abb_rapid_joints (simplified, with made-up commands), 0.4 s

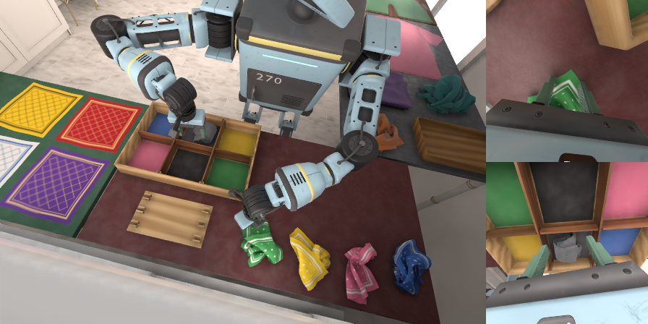R joints 107 68 -92 134 91 -89 57, 326 -280 141, -13 1 -99, 15 -99 -3, 72. L joints 99 2 -98 58 83 -76 106, 559 -3 18, 0 0 -100, -75 66 0, 42. Torso joints 447. Base. Camera 785 -43 793, -51 -4 -86, -22 97 9
T_ROB_R: MoveAbsJ [107.0,68.1,-92.1,134.1,91.1,-89.2,56.9], v10, fine, tool0;
T_ROB_R: g_MoveTo 71.5;
T_ROB_L: MoveAbsJ [98.8,1.8,-98.1,57.9,82.9,-76.0,106.4], v10, fine, tool0;
T_ROB_L: g_MoveTo 42.5;
Set_torso [446.7];
Set_base [0.0,0.0,0.0];

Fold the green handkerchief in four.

T_ROB_L: MoveAbsJ [98.5,1.7,-98.2,57.6,82.7,-75.7,106.3], v10, fine, tool0;
